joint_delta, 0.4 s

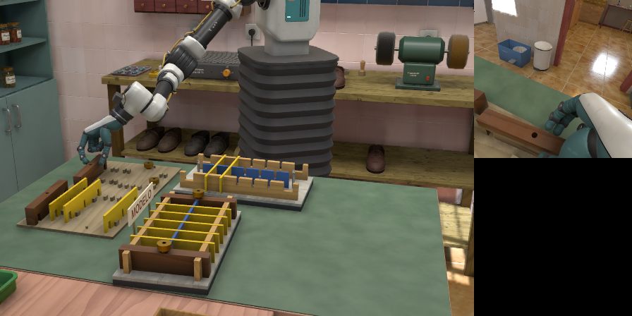R joints 10 46 59 2 -62 117, 382 -731 57, 40 -18 -90, -41 -91 0, 30, tips 15 25 124, 24 70 125, 6 70 125, -10 40 66, -22 39 60. Torso joints 441. Base. Camera 2040 -749 640, -91 24 -34, 26 97 0

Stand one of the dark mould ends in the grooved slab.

R509491480489515500501t500500500m500500500r500500500l500500500 B500500500
